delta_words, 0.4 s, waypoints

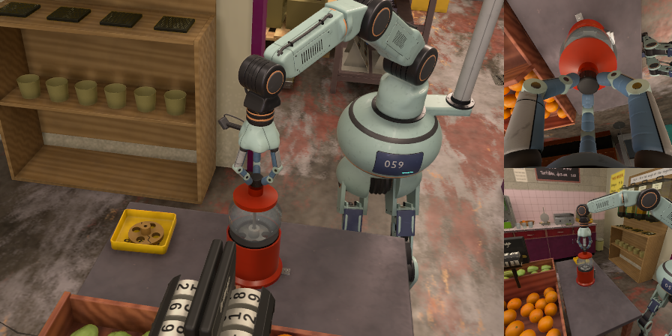R 38 740 1053, 0 100 0, 85 0 52, 25, tips 0 -21 145, 19 11 146, -16 9 146. Camera 1786, 2 56 83, 100 -3 0

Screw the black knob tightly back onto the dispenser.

R down 3 close 15t500511495i484492492m516493492
